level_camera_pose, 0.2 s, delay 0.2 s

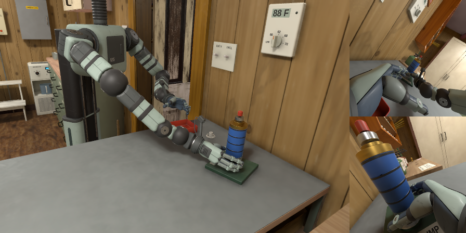R 223 417 699, 93 31 20, 22 0 -98, 81, tips 13 -10 103, 18 89 104, 3 90 105, -11 90 102. L 20 333 943, -19 3 -98, -98 1 19, 81, tips 13 10 103, 18 -89 104, 3 -89 105, -11 -90 102. Base. Camera 470, 2 37 93, 100 -4 0
R556604425593531520522500402081t500500500i500500500m500500500r500500500 L505583486481503402402501519081t500500500i500500500m500500500r500500500 B500500500

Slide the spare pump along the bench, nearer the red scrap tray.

R556604425593531520522500402068t500511501i500490501m500489500r500490500
